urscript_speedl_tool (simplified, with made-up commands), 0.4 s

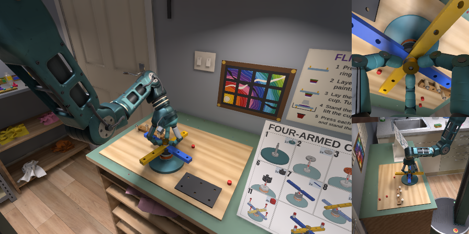R -43 447 573, 0 100 0, -81 0 59, 29, tips 0 -23 136, 20 11 136, -20 11 136. Base. Camera 547, -1 50 87, 100 1 0

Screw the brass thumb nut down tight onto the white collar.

speedl(in_tool([0.001, 0.000, 0.000, 0.00, 0.00, -1.86]), a=5)
rq_move(202)
set_thumb([0.000, 0.000, 0.000])
set_index([0.002, 0.001, -0.001])
set_middle([0.000, 0.000, 0.000])
set_base([0.000, 0.000, 0.000])
